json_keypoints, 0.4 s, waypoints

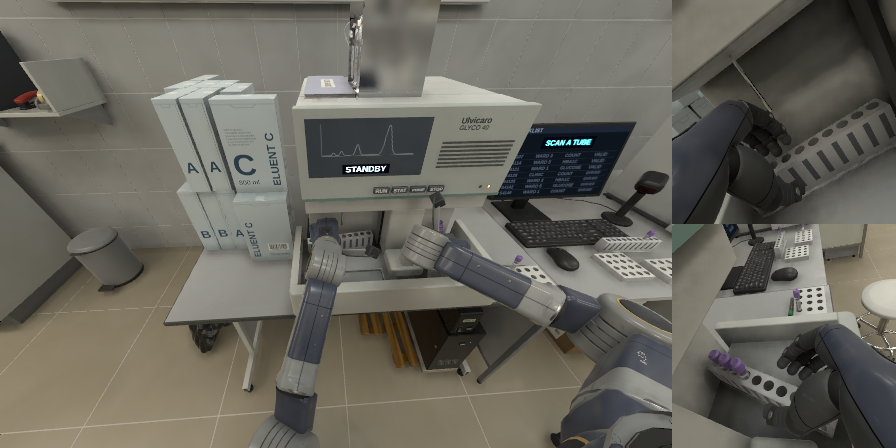R 551 -321 129, 72 -8 -69, -20 -98 -9, 42, tips 15 18 125, 21 75 125, 4 76 125, -12 76 122, -28 78 109. L 621 -30 110, 52 -7 -85, -85 -6 -52, 38, tips 15 -18 125, 21 -75 126, 4 -68 124, -12 -76 122, -27 -78 109. Camera 119 -7 573, 78 -5 -63, -7 -100 0
{"right": {"points": [465.2, -310.8, 212.1, 557.4, -290.4, 131.8, 544.9, -351.1, 126.1], "thumb": [14.9, 18.4, 124.7], "index": [20.8, 75.5, 125.3], "middle": [4.2, 75.7, 125.0], "ring": [-12.2, 76.3, 121.7], "little": [-27.6, 78.1, 109.3]}, "left": {"points": [558.7, -21.4, 212.3, 596.1, -31.7, 95.1, 646.0, -28.4, 125.2], "thumb": [14.7, -17.9, 124.7], "index": [20.8, -75.2, 125.6], "middle": [4.0, -67.5, 124.0], "ring": [-12.2, -76.3, 121.6], "little": [-27.4, -77.8, 109.3]}}

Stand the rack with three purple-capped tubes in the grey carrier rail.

{"right": {"points": [481.4, -314.0, 185.7, 572.9, -301.9, 104.8, 560.6, -352.0, 100.0], "thumb": [15.6, 28.7, 122.9], "index": [20.7, 70.1, 124.8], "middle": [4.3, 72.6, 124.5], "ring": [-12.2, 72.9, 121.7], "little": [-27.6, 74.1, 109.3]}, "left": {"points": [584.3, -19.3, 203.8, 613.0, -30.9, 84.0, 666.4, -26.4, 111.5], "thumb": [14.7, -19.5, 124.8], "middle": [4.0, -74.5, 125.1], "ring": [-12.2, -74.8, 121.6], "little": [-27.4, -77.2, 109.3]}}
